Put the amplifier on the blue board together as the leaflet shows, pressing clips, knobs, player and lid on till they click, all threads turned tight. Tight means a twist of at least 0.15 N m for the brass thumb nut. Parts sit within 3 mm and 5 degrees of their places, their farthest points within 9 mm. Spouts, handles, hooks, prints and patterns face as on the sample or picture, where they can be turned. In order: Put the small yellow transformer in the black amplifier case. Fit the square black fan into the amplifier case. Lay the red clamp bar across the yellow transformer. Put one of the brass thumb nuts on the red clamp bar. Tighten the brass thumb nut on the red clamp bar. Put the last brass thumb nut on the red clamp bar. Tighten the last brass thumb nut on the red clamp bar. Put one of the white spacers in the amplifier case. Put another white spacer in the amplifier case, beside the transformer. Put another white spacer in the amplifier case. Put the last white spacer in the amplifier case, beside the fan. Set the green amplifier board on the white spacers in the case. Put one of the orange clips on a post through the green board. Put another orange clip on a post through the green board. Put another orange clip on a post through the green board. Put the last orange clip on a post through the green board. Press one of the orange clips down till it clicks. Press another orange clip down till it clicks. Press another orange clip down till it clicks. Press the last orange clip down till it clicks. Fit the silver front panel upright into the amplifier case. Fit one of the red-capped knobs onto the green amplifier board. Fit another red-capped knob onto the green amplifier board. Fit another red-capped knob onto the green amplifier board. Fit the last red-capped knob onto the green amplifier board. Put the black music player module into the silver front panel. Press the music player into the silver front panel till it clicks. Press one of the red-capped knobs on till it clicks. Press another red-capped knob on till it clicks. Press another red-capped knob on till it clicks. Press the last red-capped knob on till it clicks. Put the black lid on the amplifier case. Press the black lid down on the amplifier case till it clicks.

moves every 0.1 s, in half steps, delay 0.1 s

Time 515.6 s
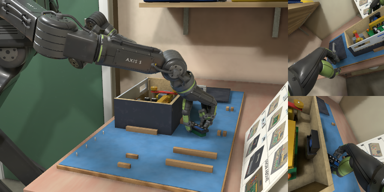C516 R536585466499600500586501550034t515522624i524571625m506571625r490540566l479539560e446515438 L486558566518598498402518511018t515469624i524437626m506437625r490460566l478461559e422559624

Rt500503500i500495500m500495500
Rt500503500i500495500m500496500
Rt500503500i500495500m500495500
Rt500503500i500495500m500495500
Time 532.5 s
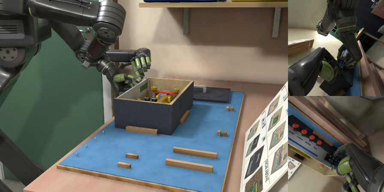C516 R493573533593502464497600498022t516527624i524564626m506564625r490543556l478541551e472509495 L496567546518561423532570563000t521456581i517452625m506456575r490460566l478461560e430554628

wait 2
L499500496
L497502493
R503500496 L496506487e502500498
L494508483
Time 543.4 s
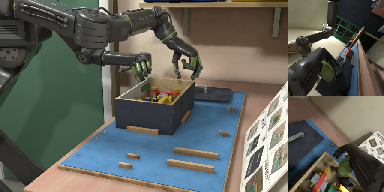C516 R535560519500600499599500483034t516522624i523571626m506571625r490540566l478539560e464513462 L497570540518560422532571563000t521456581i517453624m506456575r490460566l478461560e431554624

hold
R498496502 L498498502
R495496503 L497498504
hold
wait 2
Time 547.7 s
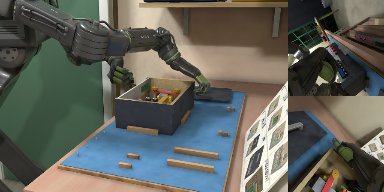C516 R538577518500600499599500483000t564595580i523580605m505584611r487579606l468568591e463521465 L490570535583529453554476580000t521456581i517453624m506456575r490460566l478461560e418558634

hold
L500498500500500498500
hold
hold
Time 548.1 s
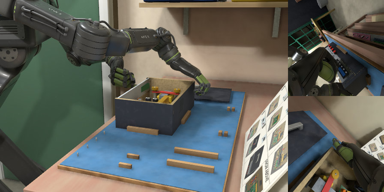C516 R538577518500600499599500483000t564595580i523580605m505584611r487579606l468568591e463521465 L491570534584527453554474580000t521456581i517453624m506456575r490460566l478461560e418558633

R485496506 L504498499
R472496512500498500500 L509498495
R470500514e499498496 L515496494
R476502515 L519494497
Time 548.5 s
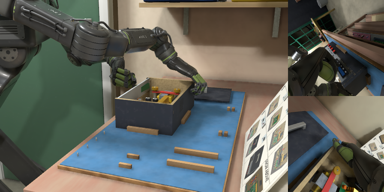C516 R534577520500600499599500484000t564595580i523581605m505584611r487579606l468569591e462521464 L493570533583528452554474580000t521456581i517452625m506456575r490460566l478461560e420558632

R477504517 L527490498500498500500
R475508521l501497499 L533490499i500501500
R475510521i500494500 L533486499
R477510521t500501500i500492499 L535486497
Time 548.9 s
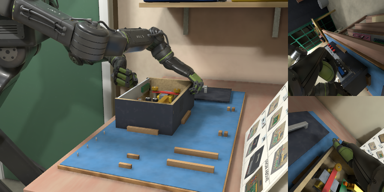C516 R532577521500600499599499483000t564595580i523587605m504585612r486581606l467575592e462521464 L494570533582530452555475579000t521456581i517452625m506456575r490460566l478461560e422557632

R479510519i500490499r501497499l502492498 L535486497i500499500
R484508514i501488498 L533486497
R493504509i501487498m501498499r501496499l502490497 L524490499
R499502504500500502500t501499500i501486498r500496499l501490497 L514492500i499498501
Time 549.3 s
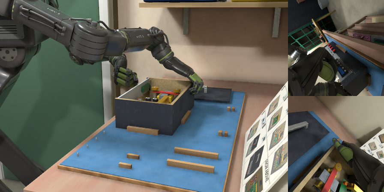C516 R533577520499600499599500484000t565596580i523585605m505584611r487579606l468573591e462521464 L494570533582530452555475579000t521456581i518452624m506456575r490460566l478461560e422557632

R506500499i500487498l501489498 L500496502
R510498497t500499500i500489498r499500500l501491498 L489498505
R506496499t499500500m499501500r500501501 L483500506i500501500
Ri499496499 L481500505
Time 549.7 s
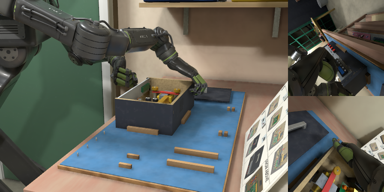C516 R536577519498600499599502484000t565595580i524574604m505584611r487577605l469562589e463521465 L493570534584528453554474580000t521456581i517451625m506456575r490460566l478461560e419558633

Ri499499499r500501500
R496496501i499500500l500500501
Ri500501500l500501501
Ri500502500l500502501
R498498500i500503500l500503501 L494498501
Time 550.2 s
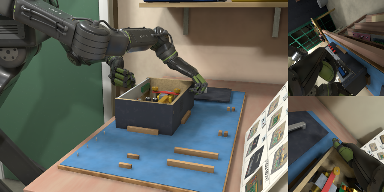C516 R535577519499600499599501484000t565595580i523576604m504584611r487578606l469564590e463521465 L491570534584528453553474580000t521456581i517452625m506456575r490460566l478461560e419558633

R501496492l500503501 L484498502
R505490478i500503501l499504501 L473500502
R502480456 L472504486e481514489
R493476436i500502501 L474510468e484520469
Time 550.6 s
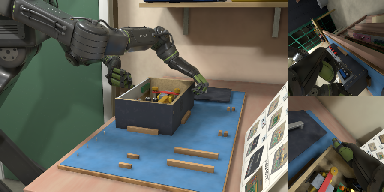C516 R536575515499600499599501484000t565595580i523579605m504584611r487578606l468568591e462520461 L487571534584528453553474580000t521456581i517452625m506456575r490460566l478461560e415559633

R483480421 L471514445e485526451
R474490413 L467518433e482526441
R463506416 L469518435e482524441
R458518427 L477514448
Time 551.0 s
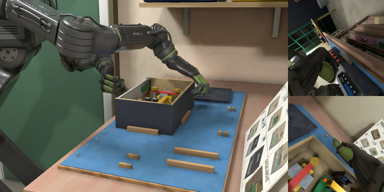C516 R531573497499600499599501484000t565595580i523580605m504584611r487578605l468568591e453517447 L481575520584528453553474580000t521456581i517452625m506456575r490460566l478461560e412565622

R463518448 L490508468
R470512468 L503502482
R484504488 L507500495
R494500497
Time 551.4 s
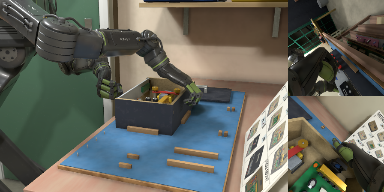C516 R525577488499600499599501484000t565595580i523580605m504584611r487578605l468568591e447517440 L481576515584528453553474580000t521456581i517452625m506456575r490460566l478461560e412566617

hold
hold
R487498506 L500498498
R478498511 L507498495500498498500
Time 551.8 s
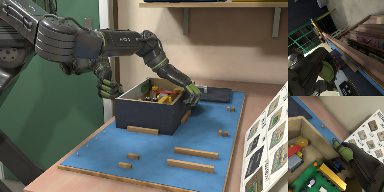C516 R524577489499600499599501484000t565595580i523580605m504584611r487578605l468568591e446517439 L481576515584528453553474580000t521456581i517452625m506456575r490460566l478461560e412566617

R476500513 L513496496
R476504513e495498495 L519492497
R476508515500500500500e497498495 L527490498i500501500
R475512517 L530488500498500498500
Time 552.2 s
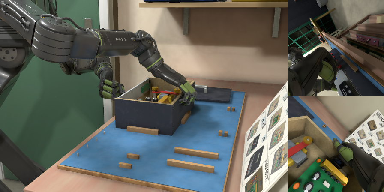C516 R521577490500600499599500483000t563597578i523585606m504584611r487579606l468573592e446517438 L483576514584529453554474580000t521456581i517452625m506456575r490460566l478461560e414565615

R475514519i501495499l501495498 L532488503
R477516519t502498502i501492498l501493498 L536488501
R480514515t502497503i501491498
R484512514t503497503i501489498m501499501r501497500l501492498 L534488503
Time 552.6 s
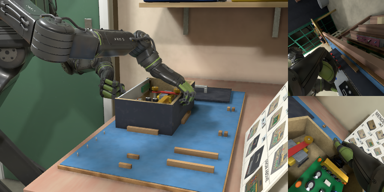C516 R521577490501600500599499483000t562598578i523587606m504585611r486580606l467575592e446517438 L483576514583529452555475580000t521456581i517453624m506456575r490460566l478461560e415565616

R491508509t504496504i501488498l502491497 L526492504
R497504504i501488497l502490497 L518494505
R506502499i500488497r500498500l501490497 L505498505
R512500498t502496503i500490497l500491498 L493500505
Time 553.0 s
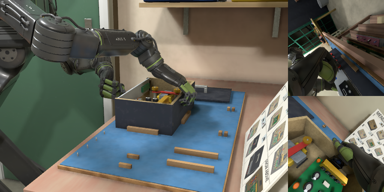C516 R522577490499600500599501484000t566595580i524580604m505584612r487577606l469567590e446517439 L483576514584528453554474580000t521456581i517451625m506456575r490460566l478461560e414565616

R506498499t503496503r500501500 L489500507500498500500
Rt502498501l500498500 L489500509
Rt500499500i499499500
Rt500500499i499500500l500502501 L493498503500502500500
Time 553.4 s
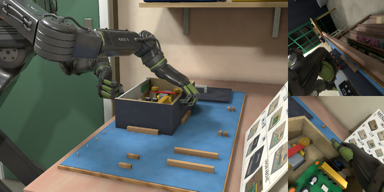C516 R524577489499600500599501483000t567593582i524575603m505584612r487578606l469563589e446517439 L482576516584528454553474581000t521456581i517453624m506456575r490460566l478461560e412566617

Rt499501499i499501500l500501501 L496496501
R498498502i500502501l500502501
Rt499502499i500503501l500503501
Rt499502499i500503501l500504501 L495498495
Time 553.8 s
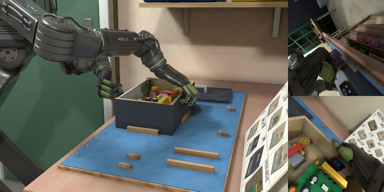C516 R523577489499600499599501484000t566594581i523577604m505584612r487578606l469565591e446517439 L481576515584528453554474580000t521456581i517453624m506456575r490460566l478461560e413565617

Ri500503501 L491498489
Rt499501499 L487500480
L484498471500498498500e482510467
L486498474e484508467
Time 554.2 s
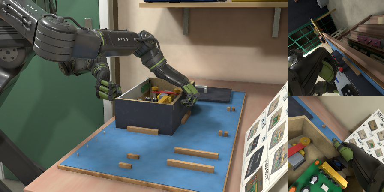C516 R524577489499600499599501484000t564596580i523580605m505584612r487578606l469568591e446517439 L479576511584528454553474581000t521456581i517453624m506456575r490460566l478461560e411567613

L493498481e493504477
L497500492e499500490
Le501500496
L498498502
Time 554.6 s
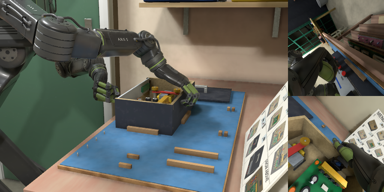C516 R524577489499600499599500484000t564596579i523580605m505584612r487578606l469568591e446517439 L479576508584527454553473581000t521456581i517453624m506456575r490460566l478461560e410567610

hold
hold
R493496503 L502498500498502500500
R489496505502500500500 L508496499
R485500508 L514496498
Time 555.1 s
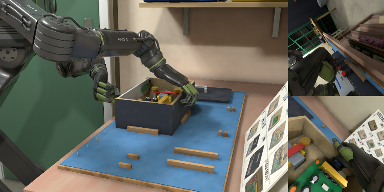C516 R523577490499600500599501484000t564596579i523580605m505584612r487578606l469568591e446517439 L479576508584527453553474581000t521456581i517453624m506456575r490460566l478461560e411567610

R480504511 L519492497
R476506515l499500500 L526490500500500500500
R473510518t500499501l500498499 L533488499i500498501
R475514519500498502500l500495499 L536488499
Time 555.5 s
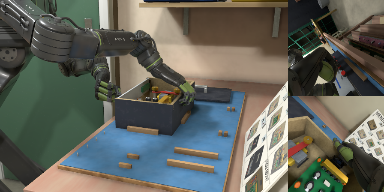C516 R521577490500600500599500483000t563597578i523586606m505584612r487580606l468574592e445517438 L480576507583529452555475579000t521456581i518454624m506456575r490460566l478461560e414566610

R477516519t502498502i501492498m499500499r499498500l500493498 L540488500
R480514515t503497503i501490498m499499499 Li499497501
R484512514t503496503i501489498r500497499l501491498 L539490497
R491508509t504496503i501488497m500498499r500496499l502489497 L531492498
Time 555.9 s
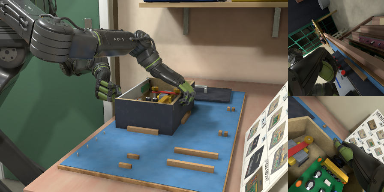C516 R521577490500600500599500484000t563598578i523587606m504585611r486580606l467575592e445517438 L480576508582530451556475579000t521456581i517452625m506456575r490460566l478461560e415566611

R497504504t504495504i501487497r501496499 L520494499
R506502501i501487497l501489497 L508498499
R510500497i500489497m500500501r500499500 L496500501e481508491
R506498499r500501501 L490500503e479508493
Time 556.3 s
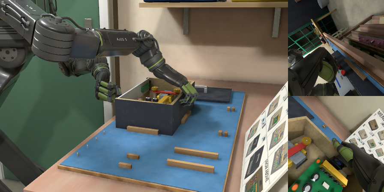C516 R523577489498600501599502484000t566594581i524576604m504584611r487577605l469564590e446517439 L480576508583528452554474580000t521456581i517451625m506456575r490460566l478461560e412567610

L487500504500498498500e482506495
Rt499500500i500499499r500501500l500504501 L489498505i500501500e490502499
Rt499502498i499500500r500501500l500504502 L493498503500498500500e496500499
Rt499502498i500501500l500505502
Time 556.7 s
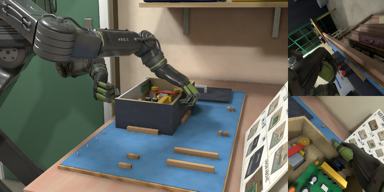C516 R524577489499600500599501484000t565594581i523575603m504584611r487578606l469566590e446517439 L478576508584527453553474581000t521456581i517452625m506456575r490460566l478461560e410567610

Ri500501501
Rt499501499i500502501 L498498500
Ri500502501 L495498495
Ri500503501 L491496491
L486498482
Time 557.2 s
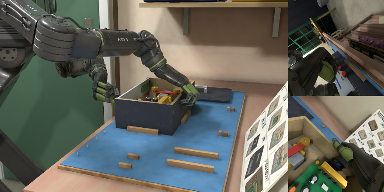C516 R523577489499600500599501484000t564595580i523578604m504584611r487578606l469568591e446517439 L478576507584527454553474581000t521456581i517452625m506456575r490460566l478461560e409567609

Ri500502500 L486498474500502502500
L489498474
L494496483
hold
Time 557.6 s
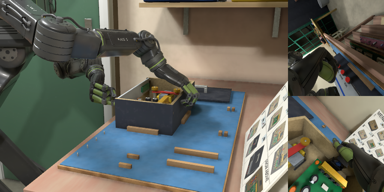C516 R523577489499600500599501484000t564596580i523580605m504584611r487578606l469568591e446517439 L476576502584528453554474580000t521456581i517452625m506456575r490460566l478461560e409568604

hold
hold
hold
R495498503 L504498499
R491498505498500500500 L510498497500498498500
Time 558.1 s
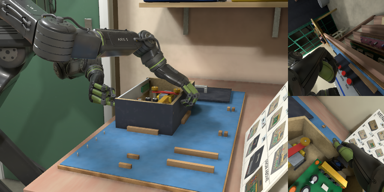C516 R523577489499600500599501484000t564596580i523580605m504584611r487578606l469568591e446517439 L476576502584528453554474580000t521456581i517452625m506456575r490460566l478461560e409568604

R485500508 L514496498
R480502511 L518492499i500501500
R478508515500500500500 L526490500
R475512517t501499501 L535488499
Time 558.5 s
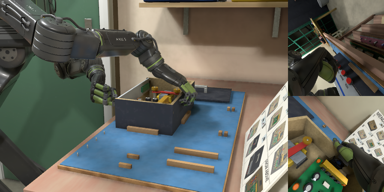C516 R521577490500600499599500484000t563597579i523584605m504584611r487578606l468572592e446517439 L477576501583529453554474580000t521456581i517452625m506456575r490460566l478461560e411567604

R475514519i500495500l500495499 L538488499
R475516517t502498502i500492499 L539488497i500499500
R478514515t503497503i500490499r500497499l500492498 L538488499i500501500
R482512512i500489498m501499499l501490498 L536490499
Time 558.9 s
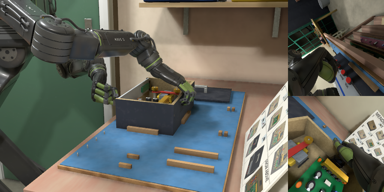C516 R521577491501600499599499484000t562598578i523587606m504585612r487581606l467575592e445518439 L478576501583530452555475579000t521456581i517452625m506456575r490460566l478461560e413566604

R489508507t504496503i500488498r500496499l501489497 L528492500
R498504502t504496503i500487497 L518496501i500501500e495502489
R507502497t503496503i500487497l501489497 L506498501e487506492
R509500495l501491497 L493502503i500503499e482506497
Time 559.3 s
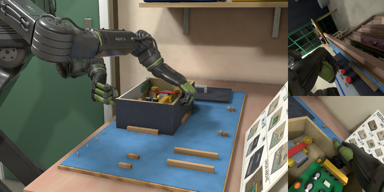C516 R522577490499600500599501484000t565595580i523581605m505584611r487577605l468569591e446517439 L478576501583529453554474580000t521456581i517450625m506456575r490460566l478461560e411567604

R505498497r500501500 L487502504e486504500
L485498504498500500500e490502503
Rt499502499i500499500 Li500499500
Rt498502498i501501500 L495498503
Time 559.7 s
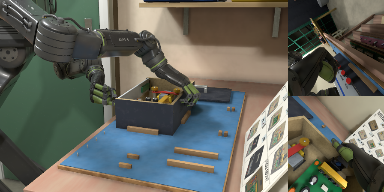C516 R524577489499600500599501484000t566593582i523574603m505584611r487578605l469562589e446517439 L476576501584528453554474581000t521456581i517454624m506456575r490460566l478461560e409568604

Rt498502498i501502500l500500501
Ri500503501l500501501 Li500498501
Ri500503501l500502501 Li500498501
R498498498i500504501l499503501 L495498495
